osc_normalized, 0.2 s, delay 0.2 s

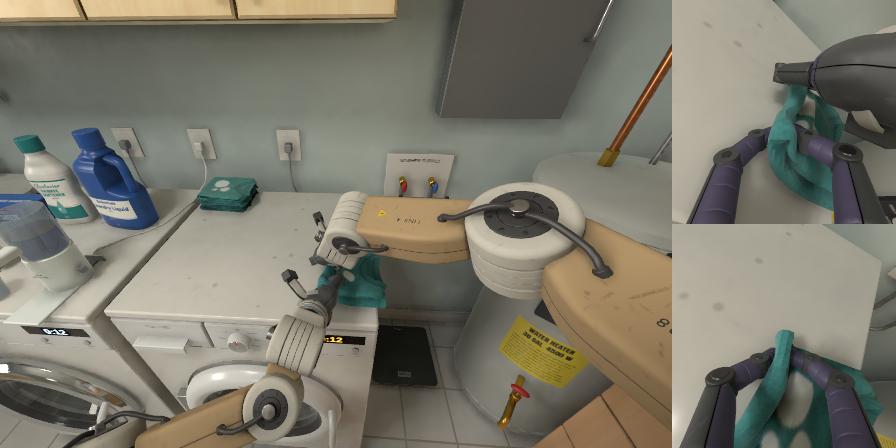R 621 -18 33, 70 8 -71, 32 -92 21, 3, tips 0 -11 145, 0 8 145. L 526 -10 28, 87 -19 -46, 16 -77 62, 3, tips 0 12 145, 0 -8 145. Base. Head -3 36. Camera 112 -12 493, 81 -4 -58, -5 -100 -1

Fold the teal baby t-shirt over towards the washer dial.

[0.003, 0.005, -0.001, -0.004, 0.000, 0.000, 1.00, 0.000, 0.000, 0.000, 0.000, 0.000, 0.000, 0.007, 0.005, 0.002, -0.004, 0.001, 0.000, 1.00, 0.000, 0.000, 0.000, 0.000, 0.000, 0.000, 0.035, 0.258, 0.000, 0.000, 0.000]
